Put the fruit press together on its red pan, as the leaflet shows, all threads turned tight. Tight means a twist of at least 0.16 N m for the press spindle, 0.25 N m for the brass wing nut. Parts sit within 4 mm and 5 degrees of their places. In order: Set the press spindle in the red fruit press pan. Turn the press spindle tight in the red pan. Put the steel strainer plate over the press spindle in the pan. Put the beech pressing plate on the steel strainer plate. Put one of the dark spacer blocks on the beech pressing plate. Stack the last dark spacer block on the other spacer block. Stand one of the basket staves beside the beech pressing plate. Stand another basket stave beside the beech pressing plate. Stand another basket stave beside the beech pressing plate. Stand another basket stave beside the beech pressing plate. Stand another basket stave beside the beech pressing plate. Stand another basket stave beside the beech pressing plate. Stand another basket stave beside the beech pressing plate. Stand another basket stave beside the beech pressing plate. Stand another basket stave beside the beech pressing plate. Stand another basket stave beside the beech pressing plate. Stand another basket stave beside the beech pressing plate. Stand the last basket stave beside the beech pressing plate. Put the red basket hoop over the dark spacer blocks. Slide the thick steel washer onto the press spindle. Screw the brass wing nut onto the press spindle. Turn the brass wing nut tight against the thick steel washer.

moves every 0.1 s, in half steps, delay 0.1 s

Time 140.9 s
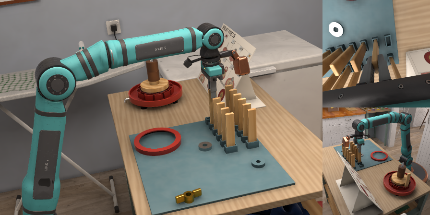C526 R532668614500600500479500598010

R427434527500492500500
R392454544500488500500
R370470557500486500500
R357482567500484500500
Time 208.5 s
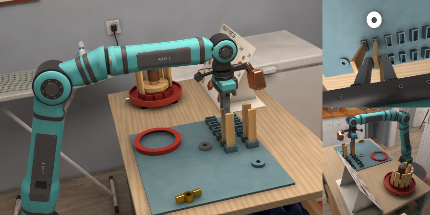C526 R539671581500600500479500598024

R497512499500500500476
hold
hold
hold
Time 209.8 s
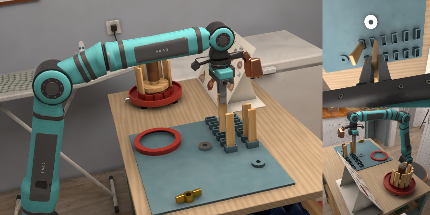C526 R537660587500600500475500597010

R437490644502460499500
R436494651502458499500
R434494652503458501500
R435494654501458502500
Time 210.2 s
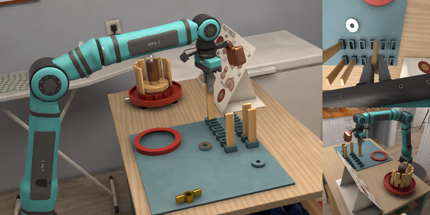C526 R527659609501600500455501589010

R435496654501458502500
R435496654502458499500
R433496654502458499500
R433494654502458499500
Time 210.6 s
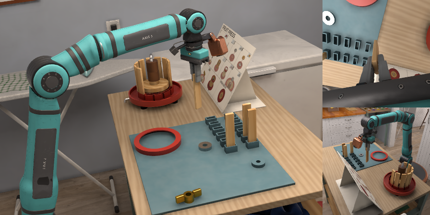C526 R517659634500600499435501576010

R435494654503458501500
R435494654503460501500
R434496652501460502500
R434496652501460502500
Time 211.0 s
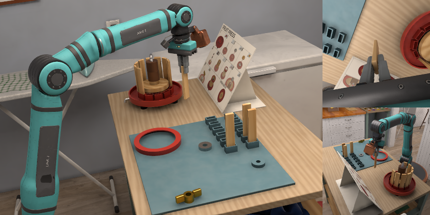C526 R507658659500600500419500559010

R435496649501460502500
R440496641503460501500
R449498620502468499500
R458500596502476499500
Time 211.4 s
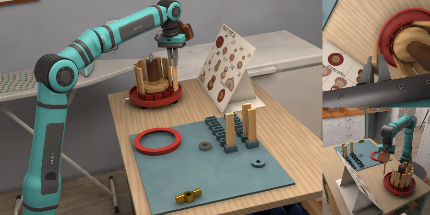C526 R497658682500600500408500540010

R469506570502486499500
R477508549
R487508530
hold
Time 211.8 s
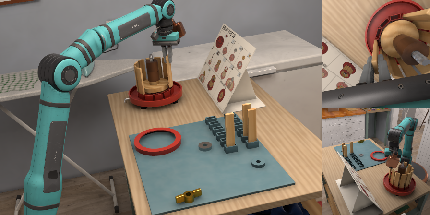C526 R492659694500600500405500532010

hold
hold
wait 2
R497502497
R497508497
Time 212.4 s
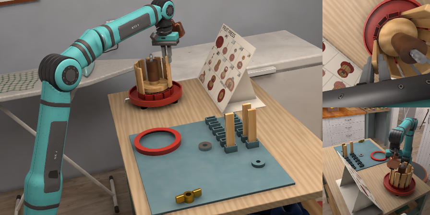C526 R492660696500600500405500532010

R497514497
R498516496
R499522498
R499528498
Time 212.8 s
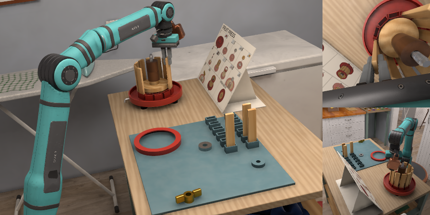C526 R492662695500600500405500532010

R499532498
R497530499
R497520497
hold
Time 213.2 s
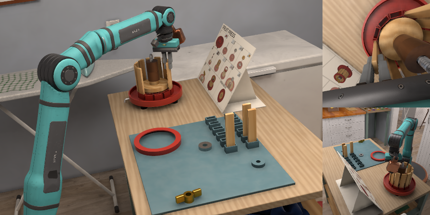C526 R492667695500600500405500532010

hold
hold
R499498498500500500510
R499498498500500500505
hold
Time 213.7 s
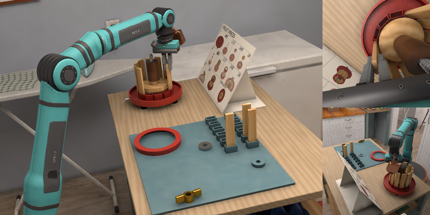C526 R492668695500600500405500532018

hold
R497492499
R497476499
R498456496
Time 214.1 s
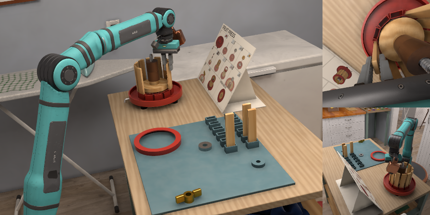C526 R492668696500600500405500532015

R499432494
R503418486
R511426465500506500500
R522446434500512500503
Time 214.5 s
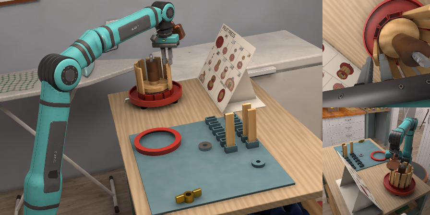C526 R492660695500600500405500532015

R539472397500524500500
R549490366500532500500
R557502348500538500500
R560504340500540500500
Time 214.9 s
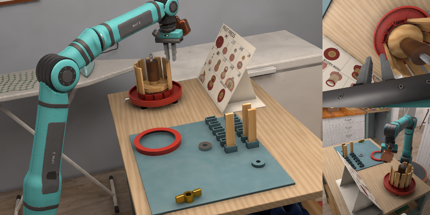C526 R497654682500600500409500541018

R561506337500538500500
R561508337498538501503
R560508335498538501500
R560508335497538499500
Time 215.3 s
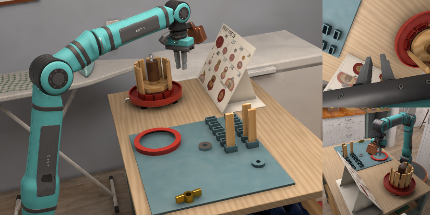C526 R507655657499600501420499560021

R562508334499538498500
R562508334499538498500
R560508335499538498500
R563508336497538499503
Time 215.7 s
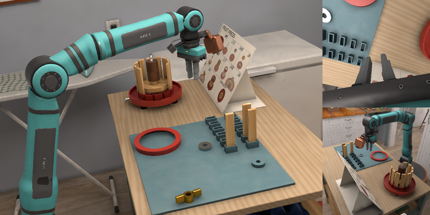C526 R517657631500600501435499576021

R563508336497538499500
R563508336498538501500
R563508336500540500500
R561508337500540500503
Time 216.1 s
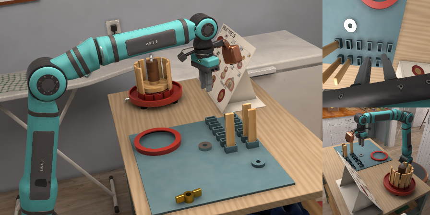C526 R527659605500600501452499588024

R558510345499538498500
R553510358497536499500
R542510389497526499500
R529510420497516499500
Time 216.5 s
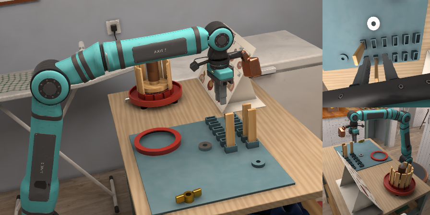C526 R537660580500600501472499596027

R516508456
R507504480
hold
hold
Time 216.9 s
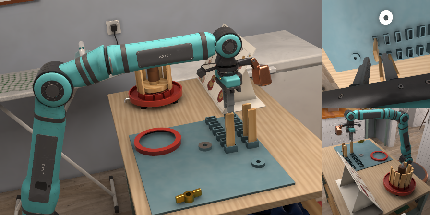C526 R541662570500600501479499598027

hold
R498510501
R498524501500502500497
R498542501
R498552501
